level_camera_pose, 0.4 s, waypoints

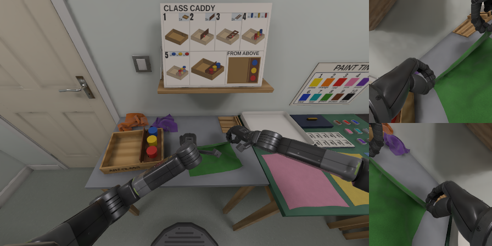R 246 545 430, -9 97 24, -35 -25 90, 0, tips 15 41 122, 23 56 124, 6 54 124, -10 43 56, -22 42 51. L 33 544 383, 0 97 24, -3 24 -97, 0, tips 16 -43 122, 23 -56 124, 6 -54 124, -11 -43 56, -22 -42 51. Base. Head 0 42. Camera 612, 0 70 72, 100 0 0
R561636357491597524465475590000t500500500i500500500m500500500r500500500l500500500 L508636346500597524497524403000t500500500i500500500m500500500r500500500l500500500 B500500500 E500500

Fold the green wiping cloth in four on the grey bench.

R562637355490596527464471589000t500503499i500499499m500499499l500499500 L509637344501596528496528404000t500498499i499501500m500501500l501501500
